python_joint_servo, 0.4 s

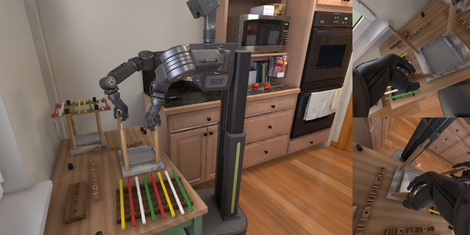R joints 90 1 -116 51 121 -80 -127, 557 -9 234, 34 -6 -94, -93 17 -34, 26, tips 13 20 105, 20 58 105, 5 58 105, -8 34 56, -18 33 50. L joints 98 48 -123 134 58 -74 118, 366 158 235, -32 -14 -94, -86 -38 35, 26, tips 13 -20 105, 20 -59 106, 5 -58 106, -8 -34 55, -18 -33 50. Torso joints 841. Base. Camera 416 1066 614, -16 -92 -35, -98 17 -2
right.servo_j([1.565, 0.010, -2.024, 0.883, 2.118, -1.388, -2.210])
right.gripper.move(0.026)
right.move_thumb(0.013, 0.020, 0.105)
right.move_index(0.020, 0.058, 0.105)
right.move_middle(0.005, 0.058, 0.105)
right.move_ring(-0.008, 0.034, 0.056)
right.move_little(-0.018, 0.033, 0.050)
left.servo_j([1.707, 0.833, -2.146, 2.347, 1.010, -1.295, 2.054])
left.gripper.move(0.026)
left.move_thumb(0.013, -0.020, 0.105)
left.move_index(0.020, -0.059, 0.106)
left.move_middle(0.005, -0.058, 0.106)
left.move_ring(-0.008, -0.034, 0.055)
left.move_little(-0.018, -0.033, 0.050)
torso.move(0.841)
base.move(0.000, 0.000, 0.000)

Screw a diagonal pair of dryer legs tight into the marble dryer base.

right.servo_j([1.662, -0.064, -2.229, 0.936, 2.140, -1.403, -2.955])
right.move_thumb(0.013, 0.019, 0.105)
right.move_middle(0.005, 0.059, 0.105)
left.servo_j([1.825, 0.670, -2.260, 2.293, 1.263, -1.328, 2.839])
